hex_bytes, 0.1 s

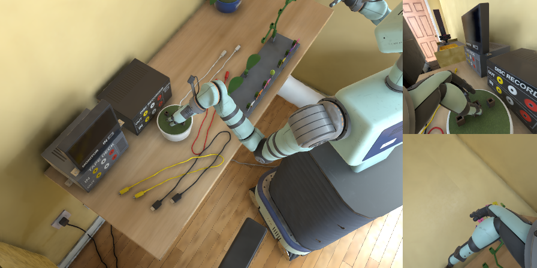R 439 857 992, -92 -12 -37, -35 -19 92, 81, tips 13 -10 103, 18 89 104, 3 90 105. L -108 1076 613, -47 82 33, 59 1 81, 18, tips 10 -15 106, 16 -55 108, 4 -36 91. Base. Camera 1182, 0 89 45, 100 0 0

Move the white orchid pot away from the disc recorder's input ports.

80080080080080080000080080080080080080080080080080080080080080080049981680E7FE7F97ED7F38027F67F4800800800
